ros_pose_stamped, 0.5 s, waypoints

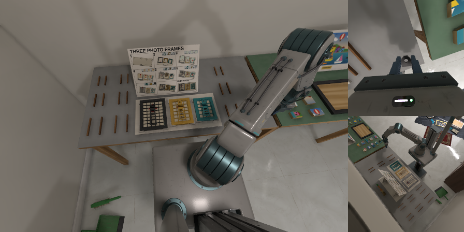R 348 -478 52, 0 -1 -100, -31 -95 1, 27. Base. Head -6 62. Camera -13 142 798, 47 -5 -88, -10 -99 0
pose: {position: {x: 0.3484, y: -0.4781, z: 0.0518}, orientation: {x: 0.988, y: -0.156, z: 0.000, w: 0.006}}
gripper: {position: 0.0273}
base: {forward: 0.0000, left: 0.0000, turn_left: 0.000}
head: {pan: -0.103, tilt: 1.083}

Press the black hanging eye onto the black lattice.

pose: {position: {x: 0.4147, y: -0.2888, z: 0.0698}, orientation: {x: 0.994, y: -0.113, z: 0.002, w: 0.006}}
gripper: {position: 0.0000}
base: {forward: 0.0000, left: 0.0000, turn_left: 0.001}
